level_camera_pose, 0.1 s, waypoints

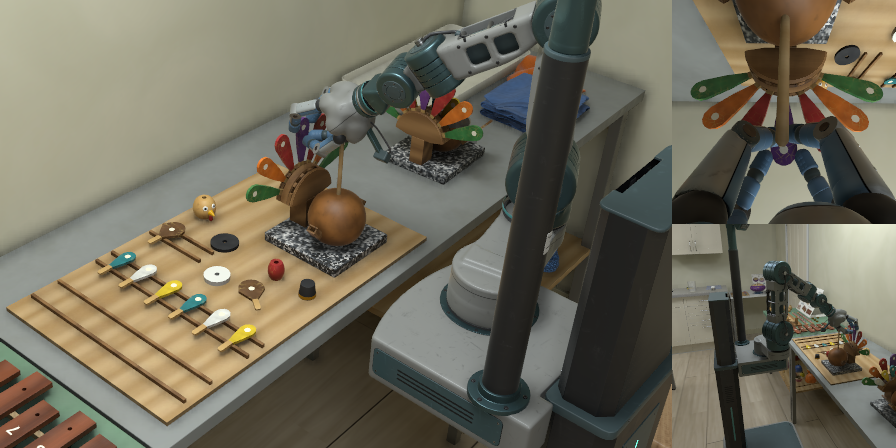R 6 888 1610, -56 67 49, -83 -51 -24, 22, tips 0 -8 156, 14 0 156, 0 32 157, -33 0 157. Base. Camera 1114, 3 56 83, 100 -6 0
R501722652444567549417449476022t500500500i500500500m500500500r500500500 B500500500

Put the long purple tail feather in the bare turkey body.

R501723652445567549417450475006t500501499i498500498m500497499r503500499
